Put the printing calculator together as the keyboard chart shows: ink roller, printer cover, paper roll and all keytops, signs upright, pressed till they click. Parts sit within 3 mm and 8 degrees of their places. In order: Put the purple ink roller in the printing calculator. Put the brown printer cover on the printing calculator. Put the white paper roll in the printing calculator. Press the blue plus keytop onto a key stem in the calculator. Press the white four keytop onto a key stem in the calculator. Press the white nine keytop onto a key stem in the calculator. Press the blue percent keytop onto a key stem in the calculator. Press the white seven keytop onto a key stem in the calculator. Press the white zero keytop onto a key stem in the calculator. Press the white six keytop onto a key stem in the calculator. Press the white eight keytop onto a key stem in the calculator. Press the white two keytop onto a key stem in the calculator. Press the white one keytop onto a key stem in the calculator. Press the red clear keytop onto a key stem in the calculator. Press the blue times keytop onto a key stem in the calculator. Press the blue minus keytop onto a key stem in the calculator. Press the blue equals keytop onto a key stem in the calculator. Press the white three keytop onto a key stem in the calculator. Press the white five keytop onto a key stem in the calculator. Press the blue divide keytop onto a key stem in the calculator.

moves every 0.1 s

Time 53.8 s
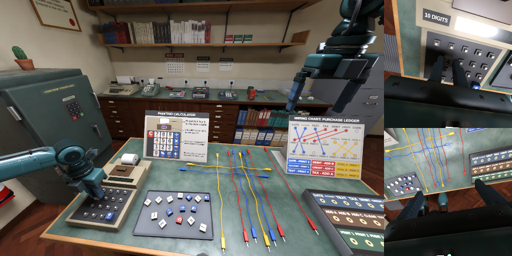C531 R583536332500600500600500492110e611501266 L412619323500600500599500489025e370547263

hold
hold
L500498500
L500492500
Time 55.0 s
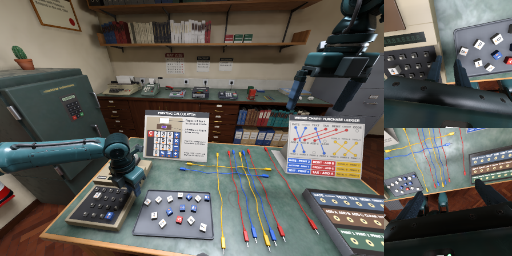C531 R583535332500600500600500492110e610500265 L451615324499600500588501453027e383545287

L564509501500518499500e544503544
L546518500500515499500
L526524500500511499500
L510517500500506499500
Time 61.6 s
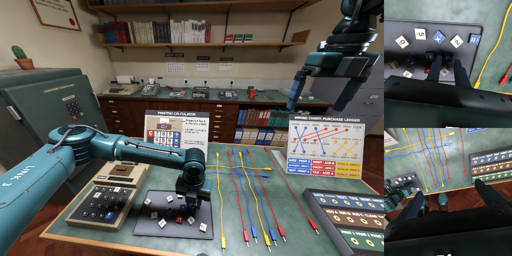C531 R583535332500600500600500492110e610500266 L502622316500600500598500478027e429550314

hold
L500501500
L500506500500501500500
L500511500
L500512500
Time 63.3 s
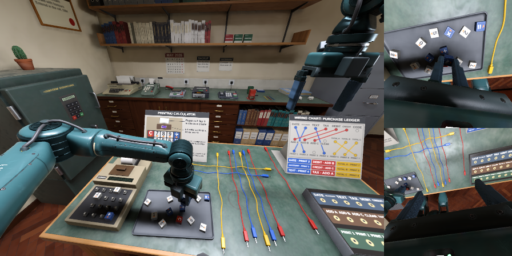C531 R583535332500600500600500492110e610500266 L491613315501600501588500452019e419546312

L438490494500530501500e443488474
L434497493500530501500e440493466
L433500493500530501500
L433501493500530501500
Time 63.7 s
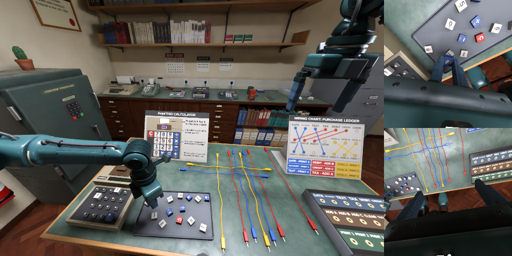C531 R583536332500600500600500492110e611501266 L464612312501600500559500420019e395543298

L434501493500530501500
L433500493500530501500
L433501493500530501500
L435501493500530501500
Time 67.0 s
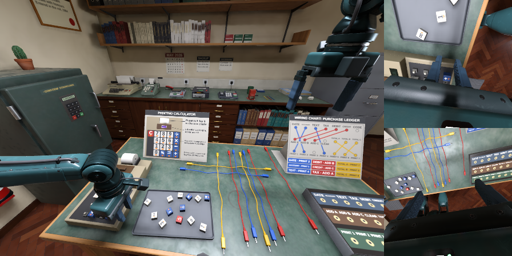C531 R583535332500600500600500492110e610500265 L450614305499600500482500402027e381543283

L565500495500504499500e551499556
L566500496500504499500e559500552
L566500496500504499500
L565500495499505499500
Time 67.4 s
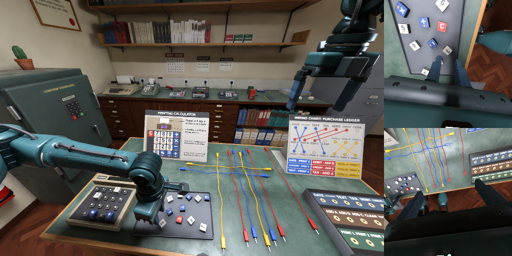C531 R583535332500600500600500492110e610500265 L477614303500600500476500403027e404544305

L565500495499505500500
L564504496500504500500
L558510496500504499500e560509514
L541518498500503499500e542512507
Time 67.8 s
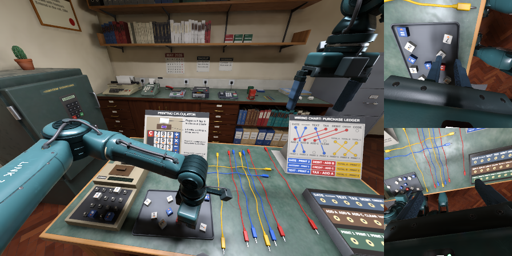C531 R583536332500600500600500492110e610500265 L504616301499600500470499405027e431547315

L522523499500502499500e525514502
L509517501e510510500
Re500501501 L502506501501501499500
hold
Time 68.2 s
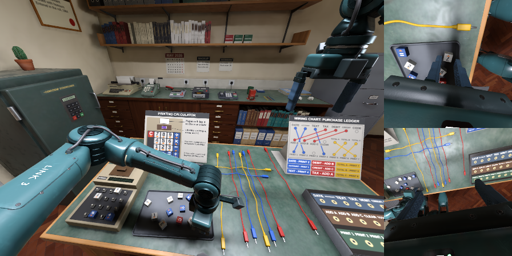C531 R583536332500600500600500492110e611500266 L510623301500600500468500405027e438551316

hold
hold
hold
L500506500
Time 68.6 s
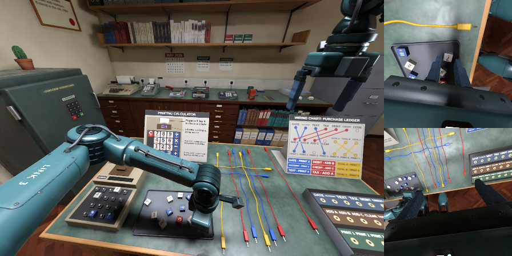C531 R583535332500600500600500492110e610500266 L510622301500600500468500405027e438551316

L499512500
L499513500
L500510500
L500505500
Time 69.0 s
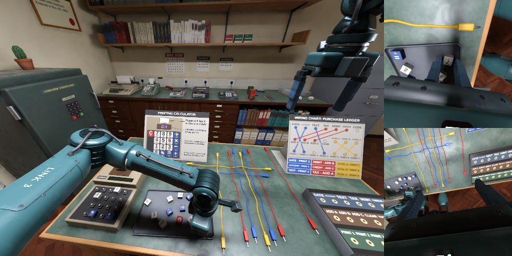C531 R583535332500600500600500492110e610500266 L510627301500600500467500405027e438553315

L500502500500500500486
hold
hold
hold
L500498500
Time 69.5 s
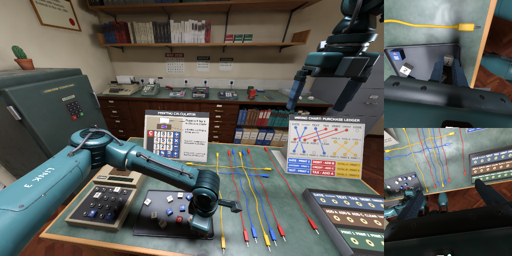C531 R583535332500600500600500492110e610500266 L510627301500600500467500405019e438554315

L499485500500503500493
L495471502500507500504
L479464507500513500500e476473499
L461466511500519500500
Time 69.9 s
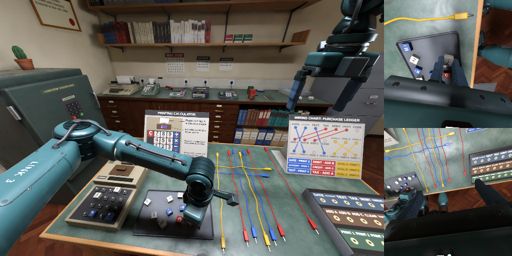C531 R583535332500600500600500492110e610500266 L504616303500600501455501411019e433547315

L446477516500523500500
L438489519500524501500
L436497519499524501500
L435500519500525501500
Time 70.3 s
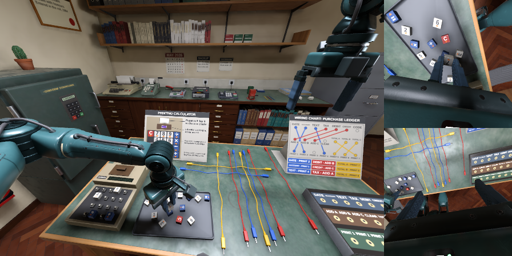C531 R583535332500600500600500492110e610500266 L478611311501600500427500431019e408542307

L435501519500525501500e445495463
L436500520500524501500
L436500520500524500500
L435501519500524500500
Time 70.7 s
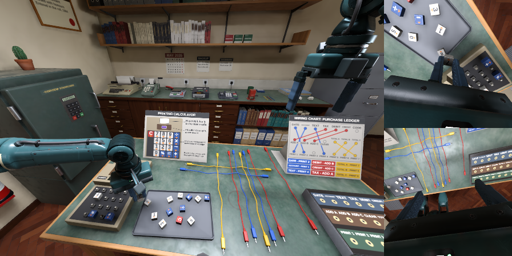C531 R583536332500600500600500492110e611501266 L451612319501600500408500460019e386542290

L435500519501524501500
L436499520501524501500
L437500520501525501500
L440501518500524501500
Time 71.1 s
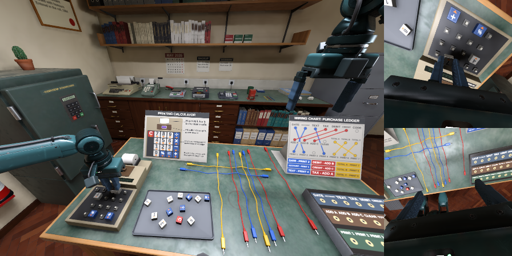C531 R583536332500600500600500492110e611501266 L422612328500600500400500498019e374544271

L451504514500519501500
L465506511500514500500
L482505506500508500500
L494502502
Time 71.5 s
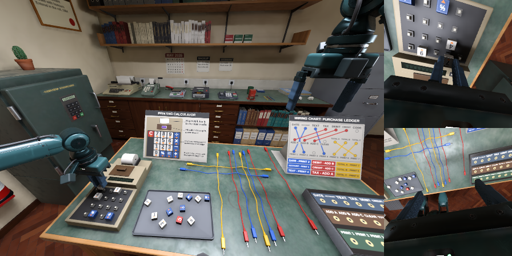C531 R583536332500600500600500492110e611501266 L412614331500600500401500511019e372545268

hold
hold
hold
L501505500
L501510500
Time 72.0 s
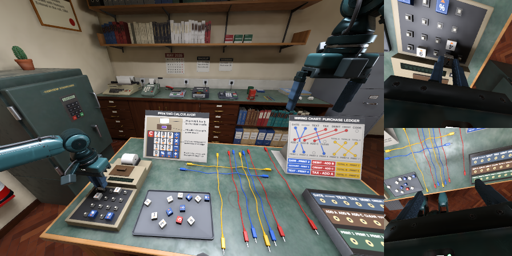C531 R583536332500600500600500492110e611500266 L412615331500600500401500511019e372545269

L500511501
L500509501501500500500
L500510500
Re499500500 L500512500e501499503
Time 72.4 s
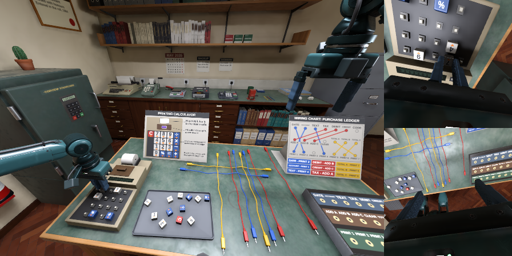C531 R583536332500600500600500492110e611501266 L412619331500600501401500511019e373546269

L500509500
hold
hold
L500504500
L500501500499500500510
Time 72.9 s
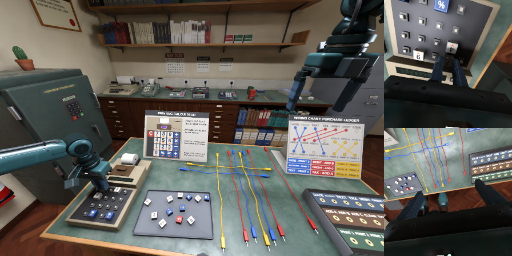C531 R583536332500600500600500492110e610500266 L412618331500600501401500511019e373545270

L500501500499500500505
hold
hold
L500498500
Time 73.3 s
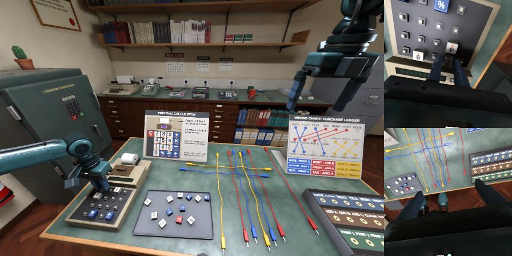C531 R583535332500600500600500492110e610500266 L412619331500600500401500511024e373545270

L500492500
L503486500500499500503
L517488498500496500500
L535495497500491500500
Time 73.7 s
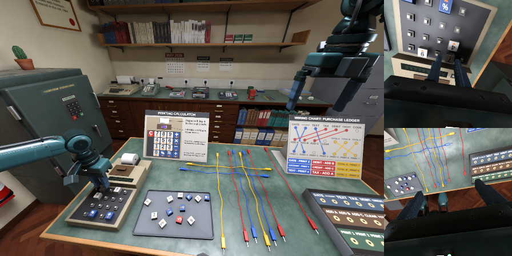C531 R583535332500600500600500492110e610500266 L415615331500600500400500508027e373544270

L552500496500487500500
L561501495500485500500e520497535
L566500494500484500500e526496540
L567500494500483500500e531496542
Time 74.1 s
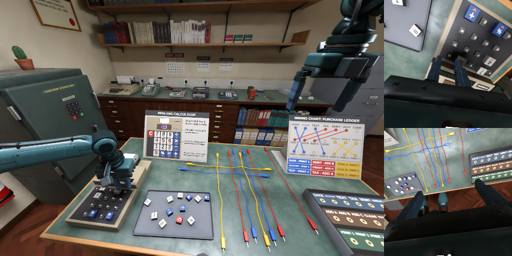C531 R583536332500600500600500492110e610500265 L439615329499600500401500488027e381543284

L567500494500482499500e537498542
L566501495500482499500e542499541
L563504495500483499500e544502537
L560509495500484499500
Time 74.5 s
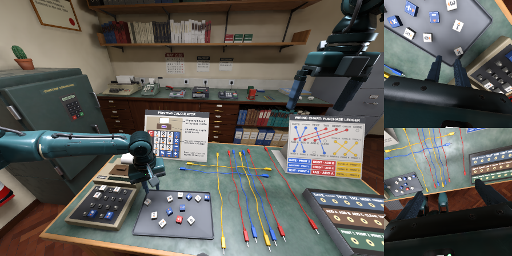C531 R583535332500600500600500492110e610500265 L466615326500600500407500464027e398542301

L542518496500487500500
L524523498500490500500
L509517499
L502506500500498499500
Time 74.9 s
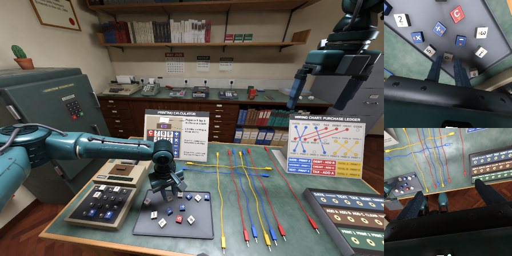C531 R583534332500600500600500492110e610500265 L479622325499600500413500451027e409546308

hold
L499500500
hold
hold
L500506500
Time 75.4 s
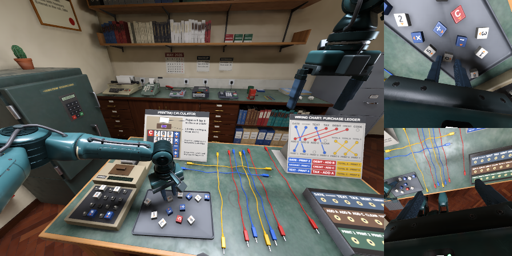C531 R583535332500600500600500492110e610500266 L479622325500600500413500450027e408547307

L499512501
L499513501
L500509501
L501505500
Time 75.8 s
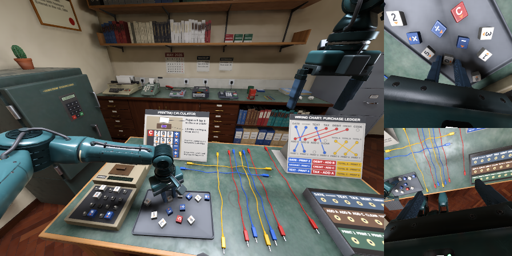C531 R583535332500600500600500492110e610500266 L478626325500600500413500450027e409549308

L500502500500500500486
hold
hold
hold
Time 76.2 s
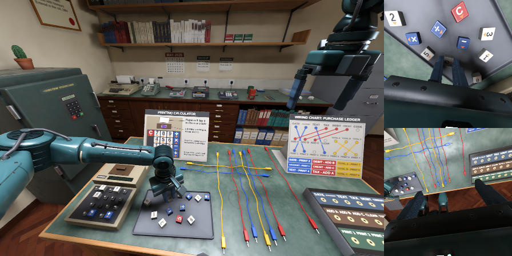C531 R583535332500600500600500492110e610500266 L478627325500600500413500450019e409549308

L500498500
L499486499500498500493
L496472498500495500500
L481464495500488500504e479479488
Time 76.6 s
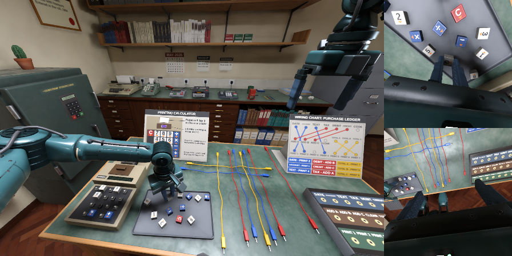C531 R583535332500600500600500492110e610500265 L478621325500600500415500448019e407547307

L463465491500481500500
L448477488500478500500
L440489485499477500500
L436497484499477500500
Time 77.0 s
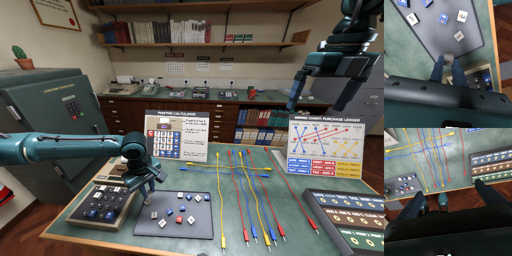C531 R583535332500600500600500492110e610500265 L459611320500600501434501425019e389542294

L435499484499477501500
L436501484499477501500e462502442
L436501484500477501500
L437501485500478500500
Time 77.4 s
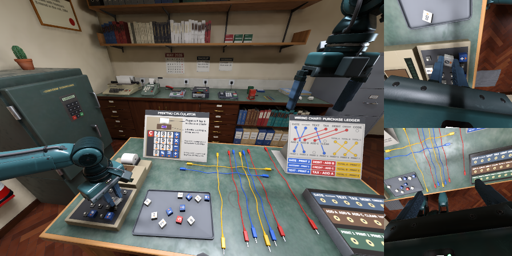C531 R583535332500600500600500492110e610500265 L432611314500600500462500407019e373544269

L440501485500479500500
L452504488500483500500
L466507491500487501500
L483505496499493501500
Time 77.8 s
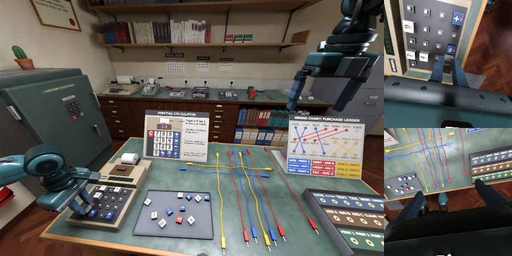C531 R583535332500600500600500492110e610500266 L412613309501600501487501401019e367547249

L494502499
hold
hold
L499505500
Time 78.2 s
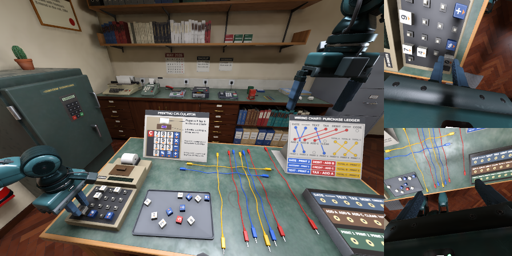C531 R583535332500600500600500492110e610500265 L410613308500600500489500401019e367547248

L499510500
L499511500
L500509500
L500510501
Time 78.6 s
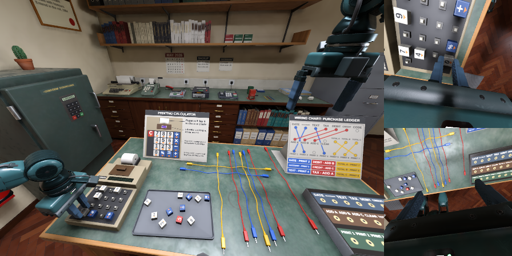C531 R583535332500600500600500492110e610500265 L410617308500600500489500401019e367547248

L500511500
L500509500
hold
hold
L500505500
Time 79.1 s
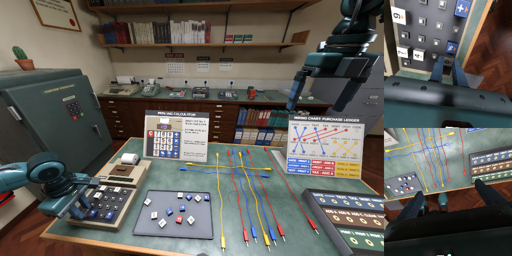C531 R583536332500600500600500492110e610500266 L409619309500600500489500401019e367547249

L500501500500500500510
L500501500500500500505
hold
hold
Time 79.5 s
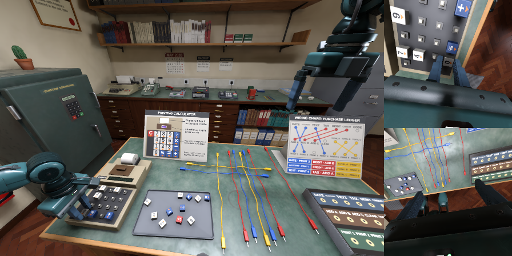C531 R583535332500600500600500492110e610500265 L410619308500600500489500401024e367547249

L500498500
L500492500
L503486500500501500503
L517489500500504500500
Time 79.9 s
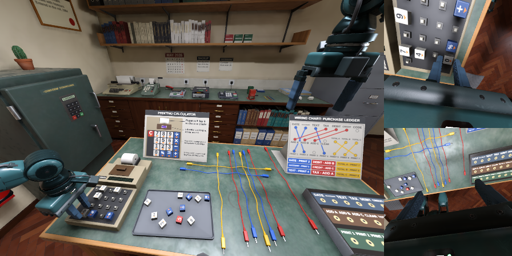C531 R583535332500600500600500492110e610500265 L410616308500600500489500401024e367547248

L533495500500507500500
L548500499500510500500
Re500500500 L559500499500512500500e513494549
L563500499500513500500e521492558
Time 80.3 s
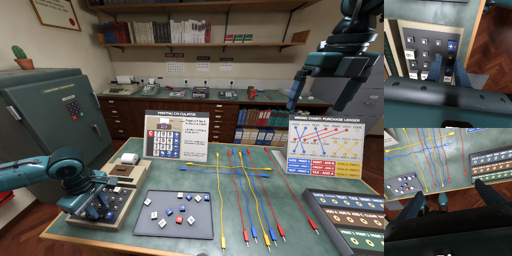C531 R583535332500600500600500492110e610500266 L428615308500600500475500403027e370546263

L564500499500514500500
L565501498500514499500
L565500498500513499500
L564500498500513499500e548498555
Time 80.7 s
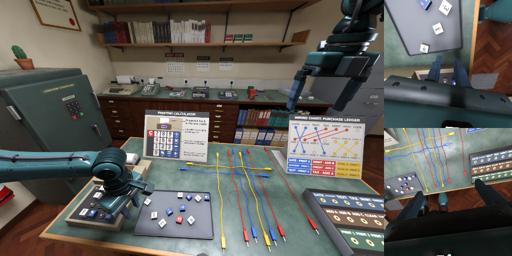C531 R583535332500600500600500492110e610500265 L455614307499600500457500410027e384544288

L564500499500514500500e553498551
L563500499500513500500e559499545
L564500498499513499500e562501538
Re501501500 L563504498500513499500
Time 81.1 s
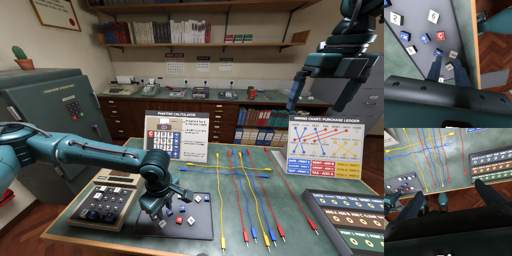C531 R583536332500600500600500492110e611500265 L482616307499600500440500420027e409544307

L557511499500513499500
L540517500500510499500
L521521500500507499500
L507517500500504500500
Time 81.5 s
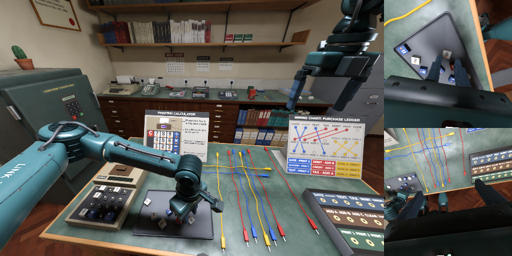C531 R583535332500600500600500492110e610500266 L499621306500600500429499429027e426548314

L502506501
hold
hold
hold
hold
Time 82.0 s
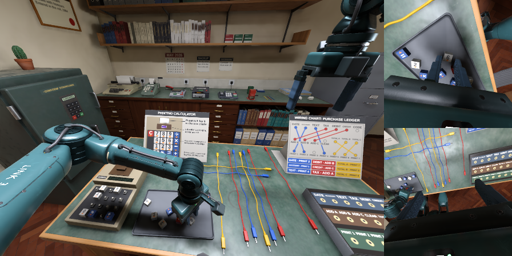C531 R583535332500600500600500492110e610500266 L500622306500600500428500430027e427549314

L500506500
L499512500
L499513500
L500510500
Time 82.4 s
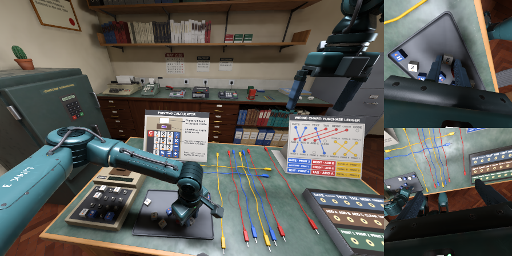C531 R583535332500600500600500492110e610500266 L499626306500600500428499430027e427551314

hold
L500502500500500500486
hold
hold
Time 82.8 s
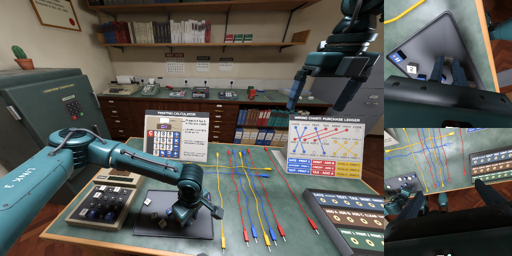C531 R583535332500600500600500492110e610500266 L500627306500600500428500430020e428552314

hold
L500498500e500494501
L499487500500496500493
L497474501500489500500
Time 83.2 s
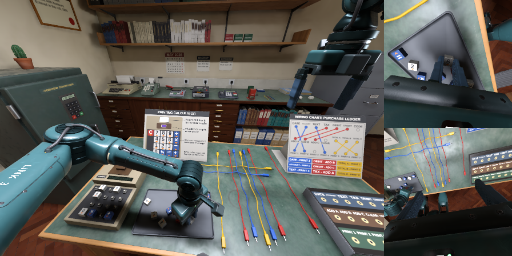C531 R583534332500600500600500492110e610500266 L499623306500600500431500428019e427549314

L487466503500477500504
L474467505500467500500
L463476507500462500500
L456487509500461500500
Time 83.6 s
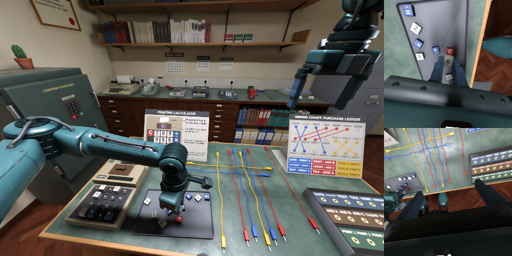C531 R583534332500600500600500492110e610500266 L488611309500600500472500404019e416543311

L452495510500461500500
L451498511500461500500e456497474
L451500510499461500500e457496471
L452500510499461500500
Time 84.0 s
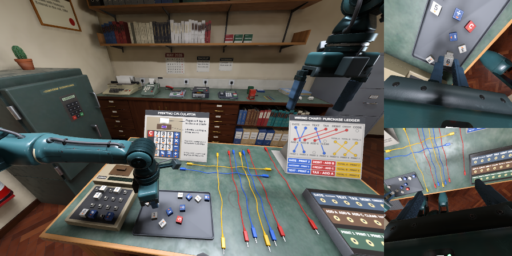C531 R583536332500600500600500492110e610501266 L467612313501600500528500404019e396543300

L452501509500461501500
L452500510500461501500
L452500510500462500500
L451500511500461500500
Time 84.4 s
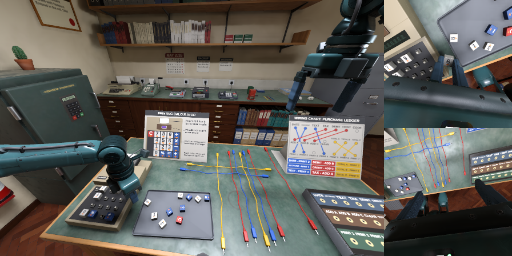C531 R583536332500600500600500492110e611501266 L447612317501600500576500435019e382544285

L452500510500461500500
L454501510500462500500
L461504508500467500500
L469507506500474501500
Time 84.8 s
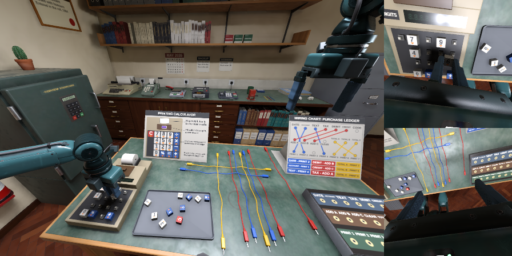C531 R583536332500600500600500492110e611501266 L429613321501600500598499481019e374546272

L483505504500485501500
hold
L500500500
hold
L500501500
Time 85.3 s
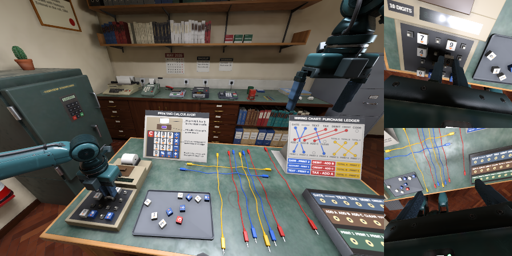C531 R583536332500600500600500492110e611501266 L426614322500600500599500489019e373546270

L500505500
L501509500
L501510500
L500509500
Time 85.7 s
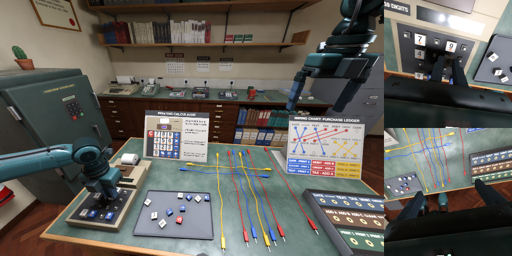C531 R583536332500600500600500492110e611501266 L427617321500600500599500489019e373547271

L499510500
L500513500
hold
L500508500
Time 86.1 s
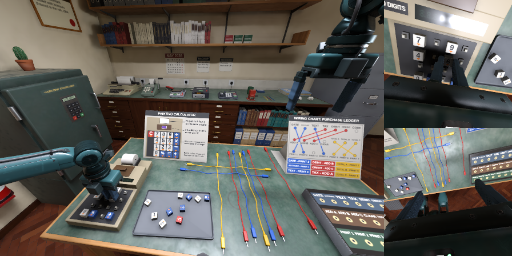C531 R583536332500600500600500492110e610501266 L426619322499600500599501489019e373548271

hold
hold
L500504500
L500501500500500499510
L500501500500500500505
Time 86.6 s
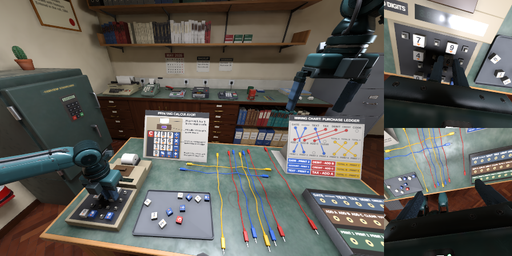C531 R583536332500600500600500492110e611501266 L426619321500600500599500489025e373547271

hold
L501499500
L500498500
L500492501e499495500
